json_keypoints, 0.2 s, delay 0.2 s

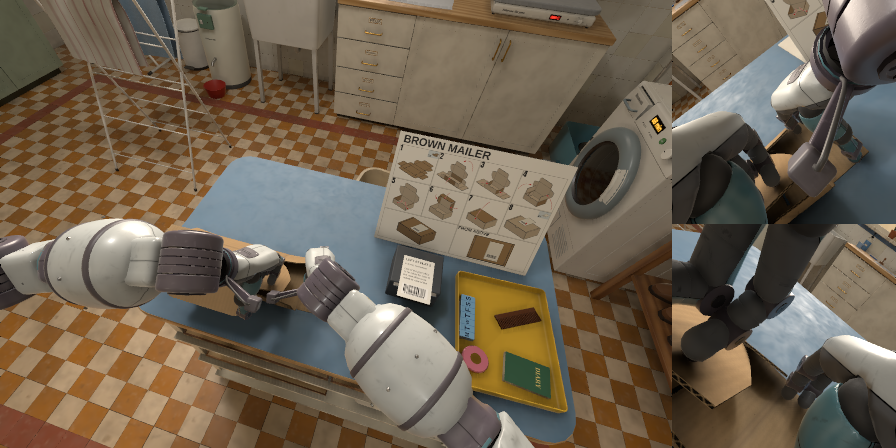R 649 -152 21, 1 1 -100, 96 27 1, 97, tips 21 -2 153, 30 114 155, 5 116 153. L 554 -58 106, -15 0 -99, -98 16 15, 28, tips 24 -25 134, 24 -92 135, 9 -55 92. Base. Camera 309 -257 730, 60 12 -79, 26 -97 5
{"right": {"points": [647.7, -153.5, 141.3, 592.3, -168.0, 20.7, 705.2, -136.9, 21.9], "thumb": [21.4, -2.2, 153.0], "index": [30.1, 114.4, 154.6], "middle": [5.5, 116.1, 153.2]}, "left": {"points": [572.6, -58.4, 224.3, 530.7, -54.3, 109.4, 577.8, -61.9, 102.0], "thumb": [24.2, -24.5, 133.6], "index": [24.5, -91.7, 135.2], "middle": [8.8, -54.6, 92.4]}, "base": [0.0, 0.0, 0.000]}

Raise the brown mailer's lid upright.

{"right": {"points": [649.6, -154.4, 124.5, 592.9, -169.2, 5.3, 702.8, -138.5, 3.8], "thumb": [21.5, 1.6, 153.0], "index": [30.1, 115.1, 154.6], "middle": [5.5, 115.8, 154.2]}, "left": {"points": [642.6, -61.3, 282.7, 600.2, -57.1, 168.0, 647.6, -64.8, 160.4], "thumb": [24.5, -24.3, 133.8], "index": [23.6, -92.0, 135.0], "middle": [8.9, -54.6, 92.5]}, "base": [-0.1, -0.1, 0.000]}
